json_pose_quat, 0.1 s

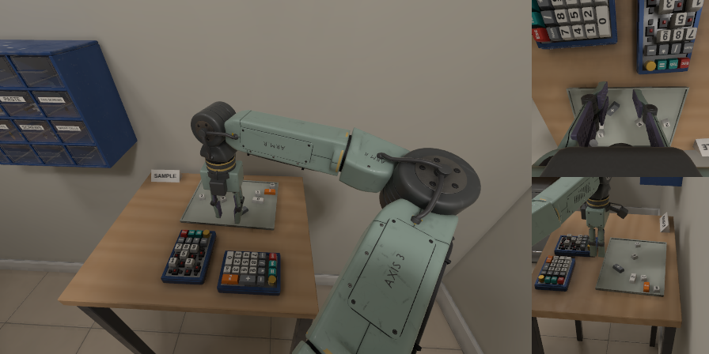R 654 50 73, 0 0 -100, 22 98 0, 40. Base. Camera 242 -8 510, 78 -7 -62, -10 -100 0
{"arm": {"position": [0.654, 0.050, 0.073], "rotation": [0.002, -0.108, -0.994, 0.000], "gripper": 0.040}, "base": [0.000, 0.000, 0.000]}

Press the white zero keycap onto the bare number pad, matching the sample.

{"arm": {"position": [0.710, 0.003, 0.069], "rotation": [-0.002, -0.126, -0.992, 0.000]}}
